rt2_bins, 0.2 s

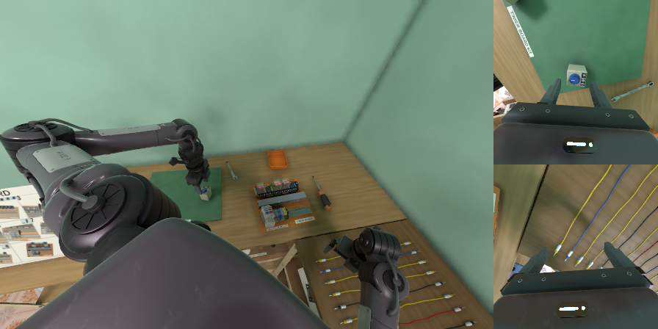R 432 -102 60, 0 0 -100, 0 -100 0, 110. L 282 482 111, 0 0 -100, 86 51 0, 57. Base. Head 43 48. Camera 111 57 714, 49 45 -75, 68 -73 0

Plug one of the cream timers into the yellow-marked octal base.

0 128 128 128 128 128 128 0 128 128 113 128 128 128 124 128 128 128 128 128
